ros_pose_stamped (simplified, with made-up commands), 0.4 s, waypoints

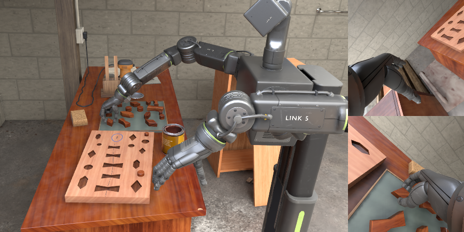R 633 -305 29, 0 0 -100, 100 -2 0, 25, tips 13 20 105, 20 58 105, 6 57 106, -8 34 55, -18 33 50. L 353 446 272, 0 0 -100, -100 0 0, 81, tips 13 10 103, 18 -89 104, 3 -90 105, -11 -90 102, -24 -88 86. Base. Camera 393 1040 720, -3 -90 -44, -100 1 4
right_pose: {position: {x: 0.6327, y: -0.3052, z: 0.0285}, orientation: {x: -0.713, y: -0.701, z: -0.001, w: 0.000}}
right_gripper: {position: 0.0254}
right_thumb: {thumb_x: 0.0126, thumb_y: 0.0195, thumb_z: 0.1045}
right_index: {index_x: 0.0201, index_y: 0.0580, index_z: 0.1054}
right_middle: {middle_x: 0.0056, middle_y: 0.0571, middle_z: 0.1057}
right_ring: {ring_x: -0.0082, ring_y: 0.0341, ring_z: 0.0551}
right_little: {little_x: -0.0179, little_y: 0.0326, little_z: 0.0497}
left_pose: {position: {x: 0.3528, y: 0.4457, z: 0.2722}, orientation: {x: 0.707, y: -0.707, z: 0.000, w: 0.001}}
left_gripper: {position: 0.0806}
left_thumb: {thumb_x: 0.0126, thumb_y: 0.0104, thumb_z: 0.1033}
left_index: {index_x: 0.0177, index_y: -0.0891, index_z: 0.1042}
left_middle: {middle_x: 0.0033, middle_y: -0.0896, middle_z: 0.1052}
left_ring: {ring_x: -0.0106, ring_y: -0.0901, ring_z: 0.1021}
left_little: {little_x: -0.0237, little_y: -0.0879, little_z: 0.0857}
base: {forward: 0.0000, left: 0.0000, turn_left: 0.000}

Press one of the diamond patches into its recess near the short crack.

right_pose: {position: {x: 0.6326, y: -0.3053, z: 0.0286}, orientation: {x: -0.713, y: -0.701, z: -0.001, w: 0.000}}
right_gripper: {position: 0.0086}
right_thumb: {thumb_x: 0.0125, thumb_y: 0.0254, thumb_z: 0.1028}
right_index: {index_x: 0.0192, index_y: 0.0540, index_z: 0.1047}
right_middle: {middle_x: 0.0047, middle_y: 0.0522, middle_z: 0.1042}
right_ring: {ring_x: -0.0082, ring_y: 0.0342, ring_z: 0.0546}
right_little: {little_x: -0.0177, little_y: 0.0326, little_z: 0.0498}
left_pose: {position: {x: 0.3528, y: 0.4457, z: 0.2722}, orientation: {x: 0.707, y: -0.707, z: 0.000, w: 0.002}}
base: {forward: 0.0000, left: -0.0001, turn_left: 0.000}
